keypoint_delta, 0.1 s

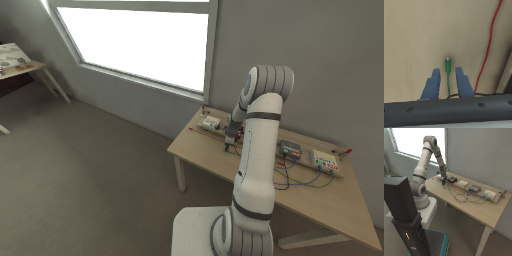R 230 694 534, 0 100 0, 28 0 96, 25. Base. Camera 1551, 0 70 71, 100 0 0

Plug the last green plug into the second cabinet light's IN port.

R503510499498500501502500500 B500500500
